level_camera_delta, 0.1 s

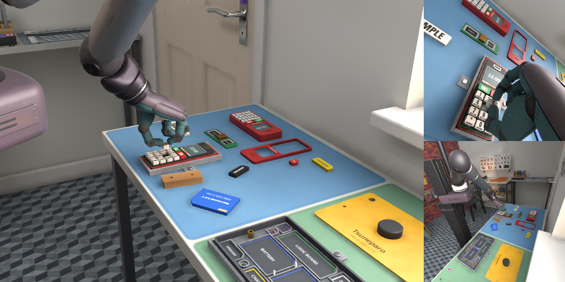R -94 411 873, 0 100 1, 92 0 40, 2, tips 17 34 106, 18 57 108, 7 45 62, -10 42 56, -22 41 51. Base. Camera 450, 0 41 91, 100 0 0

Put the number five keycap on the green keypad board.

R499512499499501500498t500504498i501497498m500499500r500500500l501499500 B500500500
